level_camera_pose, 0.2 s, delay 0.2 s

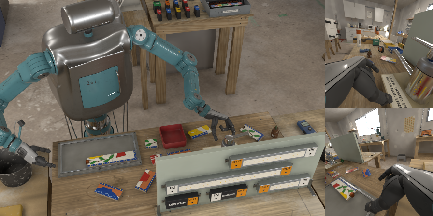R -484 1267 1102, 69 64 33, 43 0 -90, 50, tips 15 2 124, 15 91 126, 6 43 74. L 281 1314 1276, 24 68 -70, -95 2 -30, 50, tips 15 -3 124, 15 -91 126, 6 -43 74. Base. Camera 1381, 0 67 75, 100 1 0
R379817525569564533543500410050t500500500i500500500m500500500 L570829569524568430405502470050t500500500i500500500m500500500 B500500500

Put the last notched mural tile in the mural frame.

R379817525569564533543500410051t500499500i500501500 L592832580545562435417501444050
